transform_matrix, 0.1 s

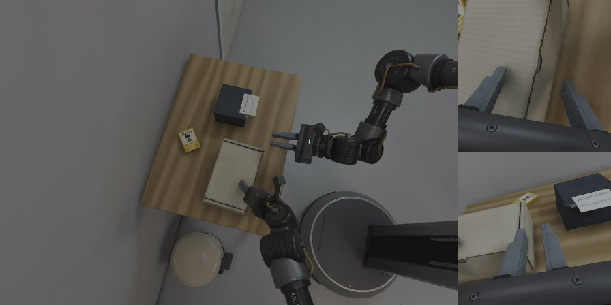R 572 -179 123, 96 0 -28, 0 -100 -1, 20. L 601 -19 73, 44 -45 -78, -86 2 -50, 70. Base. Camera 615 133 953, 10 -27 -96, -96 -27 -2
right matrix: 0.282 -0.003 0.959 0.572 -0.009 -1.000 -0.001 -0.179 0.959 -0.009 -0.282 0.123; gripper: 0.020
left matrix: -0.238 -0.864 0.443 0.601 -0.895 0.018 -0.445 -0.019 0.377 -0.503 -0.778 0.073; gripper: 0.070
base: 0.000 0.000 0.000

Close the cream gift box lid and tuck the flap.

right matrix: 0.289 0.037 0.956 0.576 0.065 -0.998 0.019 -0.188 0.955 0.056 -0.291 0.122; gripper: 0.032
left matrix: -0.236 -0.868 0.436 0.601 -0.896 0.020 -0.444 -0.019 0.376 -0.495 -0.783 0.087
